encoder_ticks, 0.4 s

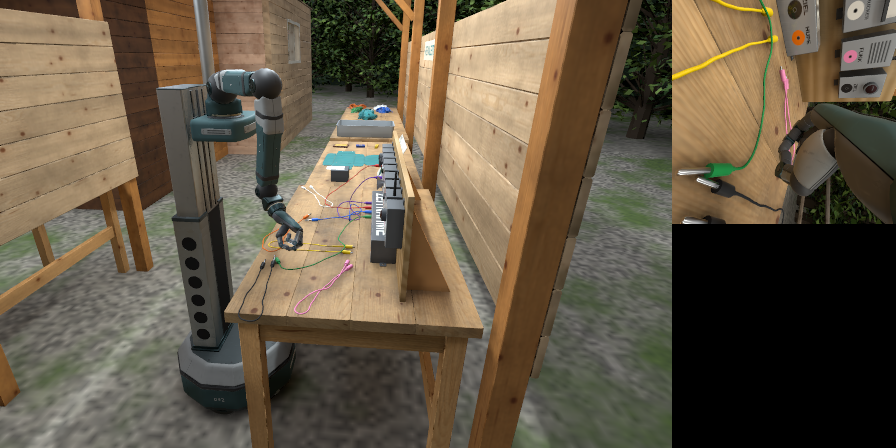R joints 47 79 114 -64 -53, 359 -351 900, -8 -62 -78, 99 -14 1, 0, tips 14 41 105, 20 50 107, 6 44 63. Torso joints 915. Base. Camera 622 -1512 1509, -8 92 -39, 100 9 1
2587,2947,3343,1315,1449,0,14,41,105,20,50,107,6,44,63,915,0,0,2048

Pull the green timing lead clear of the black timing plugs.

2573,2884,3399,1346,1490,0,18,44,104,20,48,105,6,45,62,915,0,0,2048
